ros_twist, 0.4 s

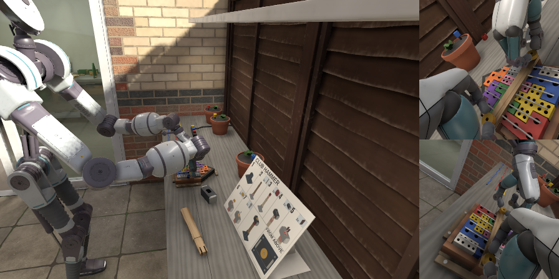R 715 -86 829, -1 -1 -100, 2 100 -1, 8, tips 24 37 133, 26 76 135, 9 55 87. L 717 90 828, 0 3 -100, -87 49 1, 7, tips 25 -38 132, 26 -77 135, 9 -54 87. Base. Camera 569 -1225 1571, 19 89 -42, 98 -20 2

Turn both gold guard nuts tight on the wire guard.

right_twist: {linear: {x: -0.002, y: -0.005, z: -0.001}, angular: {x: 0.00, y: 0.01, z: -1.74}}
right_gripper: {position: 0.000}
right_thumb: {thumb_x: 0.000, thumb_y: 0.008, thumb_z: -0.001}
right_index: {index_x: 0.002, index_y: -0.006, index_z: -0.003}
right_middle: {middle_x: 0.000, middle_y: 0.000, middle_z: -0.011}
left_twist: {linear: {x: 0.003, y: -0.003, z: 0.000}, angular: {x: 0.02, y: -0.01, z: -1.73}}
left_gripper: {position: 0.000}
left_thumb: {thumb_x: 0.000, thumb_y: -0.007, thumb_z: 0.000}
left_index: {index_x: 0.001, index_y: 0.004, index_z: -0.002}
left_middle: {middle_x: 0.000, middle_y: -0.003, middle_z: -0.011}
cmd_vel: {linear: {x: 0.000, y: 0.000}, angular: {z: 0.000}}
